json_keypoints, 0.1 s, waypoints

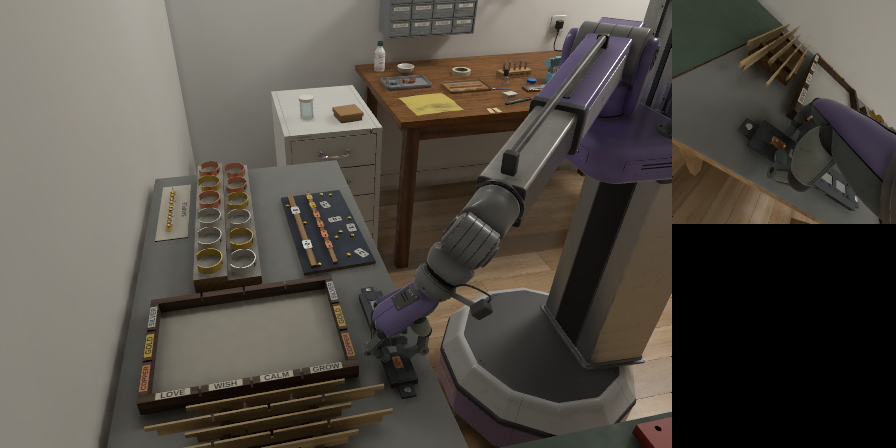R 649 514 15, -4 3 -100, 100 4 -4, 8, tips 18 29 104, 17 68 105, 7 36 85, -8 31 78, -18 32 70. Base. Camera 824 1043 652, -12 -82 -56, -99 15 -1
{"arm": {"points": [653.9, 510.6, 134.4, 634.7, 513.3, 15.1, 663.0, 514.5, 14.0], "thumb": [17.9, 28.8, 104.0], "index": [17.4, 68.2, 105.2], "middle": [6.7, 36.2, 85.0], "ring": [-8.4, 31.4, 77.9], "little": [-18.4, 31.9, 69.9]}, "base": [0.0, 0.0, 0.000]}

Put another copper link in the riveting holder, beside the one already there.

{"arm": {"points": [645.8, 512.9, 138.8, 631.5, 511.9, 18.8, 659.9, 513.4, 18.8], "thumb": [17.8, 28.9, 104.0], "index": [17.5, 66.8, 105.0], "middle": [6.7, 35.8, 86.1], "ring": [-8.4, 31.4, 77.7], "little": [-18.2, 31.9, 70.0]}, "base": [-0.4, 0.3, 0.000]}
